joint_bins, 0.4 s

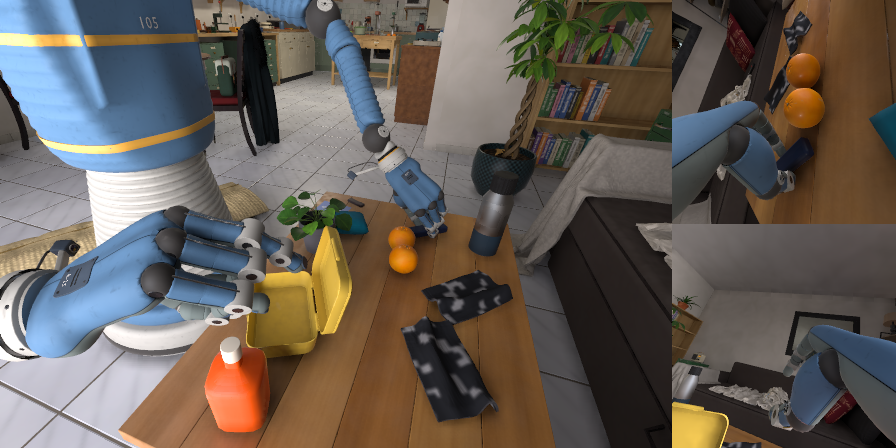R joints 92 52 13 86 -79 81 18, 699 -454 700, 69 53 -48, 55 5 84, 43, tips 26 27 198, 26 123 200, 11 70 120, -18 65 106. L joints 75 14 48 57 19 23 -115, 866 181 446, 35 36 -87, -72 69 0, 17, tips 27 -46 197, 28 -108 200, 11 -70 118, -19 -65 104. Torso joints 136. Camera 869 -707 971, -27 80 -53, 94 33 2

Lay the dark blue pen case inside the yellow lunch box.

128 128 128 128 128 128 128 72 128 128 128 128 128 128 128 128 128 128 128 128 140 134 130 151 134 140 122 1 128 124 127 128 131 127 128 128 124 128 128 125 128
